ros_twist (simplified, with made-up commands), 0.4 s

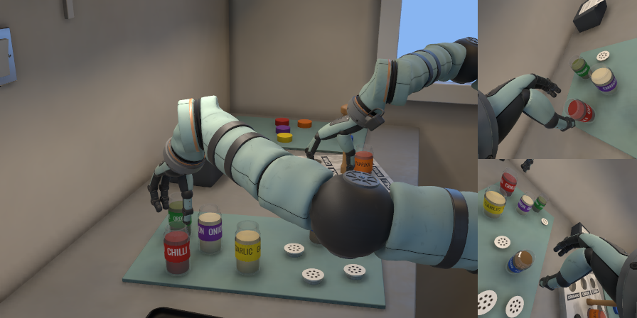R 550 7 143, -1 -1 -100, 100 5 -1, 56, tips 12 5 105, 21 73 105, 5 74 106. L 716 275 124, 0 0 -100, -97 26 0, 55, tips 12 -5 104, 20 -73 106, 5 -73 105. Base. Camera 162 933 530, 51 -79 -35, -84 -54 -1

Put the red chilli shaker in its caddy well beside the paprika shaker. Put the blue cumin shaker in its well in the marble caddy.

right_twist: {linear: {x: -0.005, y: 0.079, z: -0.039}, angular: {x: -0.01, y: -0.01, z: 0.16}}
right_gripper: {position: 0.057}
right_thumb: {thumb_x: 0.000, thumb_y: 0.000, thumb_z: 0.000}
right_index: {index_x: 0.000, index_y: 0.000, index_z: 0.000}
right_middle: {middle_x: 0.000, middle_y: 0.000, middle_z: 0.000}
left_twist: {linear: {x: 0.000, y: 0.001, z: 0.000}, angular: {x: 0.00, y: 0.00, z: 0.00}}
left_gripper: {position: 0.055}
left_thumb: {thumb_x: 0.000, thumb_y: 0.000, thumb_z: 0.000}
left_index: {index_x: 0.000, index_y: 0.000, index_z: 0.000}
left_middle: {middle_x: 0.000, middle_y: 0.000, middle_z: 0.000}
cmd_vel: {linear: {x: 0.000, y: 0.000}, angular: {z: 0.000}}
